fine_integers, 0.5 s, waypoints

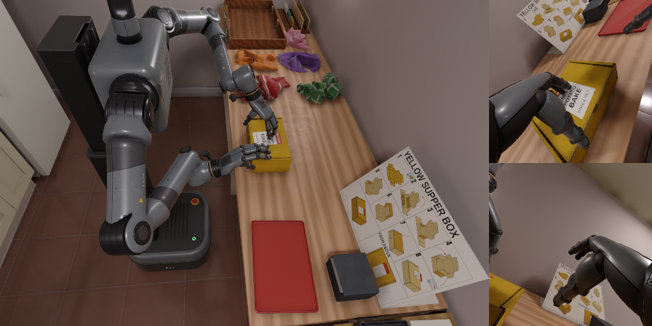R 424 -167 993, 92 12 -37, 37 -3 93, 90, tips 17 -6 124, 28 100 125, 6 99 125, -17 100 121. L 456 45 925, -8 -2 -100, -83 55 6, 96, tips 17 13 122, 29 -106 123, 6 -108 125, -18 -107 121. Base. Camera 278 -780 1743, 10 62 -78, 99 -9 6
42439,-16662,99301,14746,15432,11297,8969,1687,-647,12383,2844,9997,12516,560,9947,12477,-1736,10009,12100,45559,4518,92506,14472,-26975,-369,9600,1681,1335,12171,2909,-10622,12332,560,-10752,12466,-1797,-10681,12108,0,0,0

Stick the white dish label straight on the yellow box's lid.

42419,-16585,99316,14745,15392,11284,8971,1700,-647,12386,2849,9990,12519,560,9967,12476,-1711,10040,12094,42543,3907,91595,15951,-26132,-342,9600,1690,1327,12188,2894,-10551,12320,560,-10650,12453,-1791,-10610,12112,-9,-1,-2
